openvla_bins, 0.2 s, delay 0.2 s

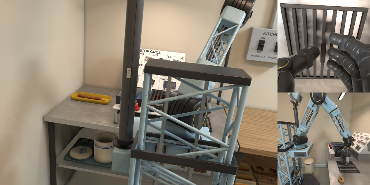R 365 145 1536, -10 94 34, -98 -15 13, 14, tips 0 -20 176, 30 18 178, 0 17 178, -30 17 178. Base. Camera 671, 8 -94 -33

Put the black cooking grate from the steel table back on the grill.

128 133 130 128 128 128 24 128 128 128 128 128 128 128 128 128 128 128 128 128 128 128
